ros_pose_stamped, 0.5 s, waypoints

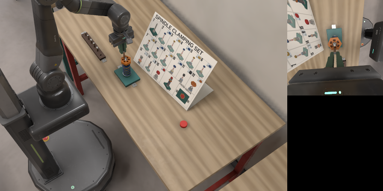R 433 -29 1030, 0 -1 -100, -100 1 0, 7. Base. Camera -72 -977 2249, 30 46 -83, 83 -55 0
pose: {position: {x: 0.4335, y: -0.0291, z: 1.0305}, orientation: {x: 0.705, y: -0.709, z: 0.003, w: 0.004}}
gripper: {position: 0.0073}
base: {forward: 0.0000, left: 0.0000, turn_left: 0.000}

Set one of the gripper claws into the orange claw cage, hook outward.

pose: {position: {x: 0.4331, y: -0.0293, z: 1.0204}, orientation: {x: 0.705, y: -0.709, z: 0.003, w: 0.004}}
gripper: {position: 0.0004}
base: {forward: 0.0000, left: 0.0001, turn_left: 0.000}
